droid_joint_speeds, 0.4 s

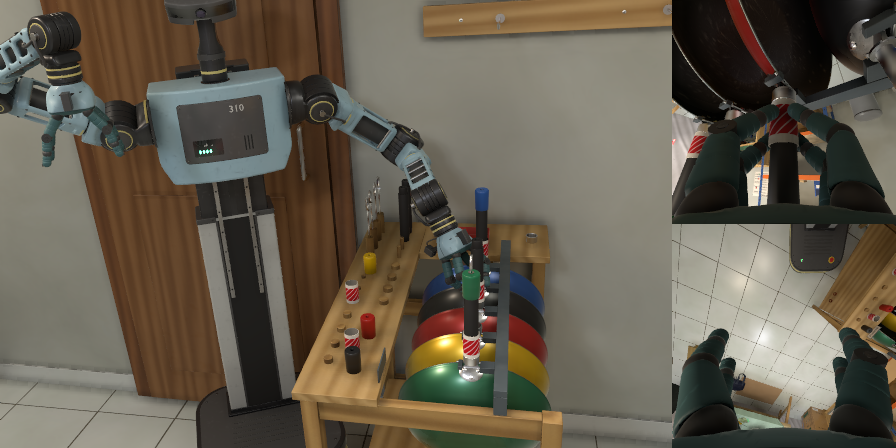R joints 153 59 -118 106 127 -109 -44, 368 -273 494, 0 0 -100, 0 100 0, 112, tips 19 -66 131, 19 66 131, -19 66 131, -19 -66 131. L joints -23 52 10 111 -153 61 136, 445 485 92, 51 28 -81, -49 87 0, 8, tips 20 11 131, 19 -13 130, -19 -16 132, -19 15 132. Torso joints 734. Base. Camera 1674 -40 847, -90 16 -40, 21 97 -8

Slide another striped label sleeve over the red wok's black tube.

[0.00, 0.01, 0.00, 0.01, 0.00, 0.00, 0.00, 0.00, 0.000, 0.000, 0.000, 0.000, 0.000, 0.000, 0.000, 0.000, 0.000, 0.000, 0.000, 0.000, 0.00, 0.00, 0.01, 0.02, 0.00, 0.01, 0.00, 0.87, 0.005, 0.034, 0.009, -0.003, -0.038, 0.009, 0.000, -0.047, 0.016, 0.000, 0.047, 0.014, 0.000, 0.000, 0.000, 0.000]
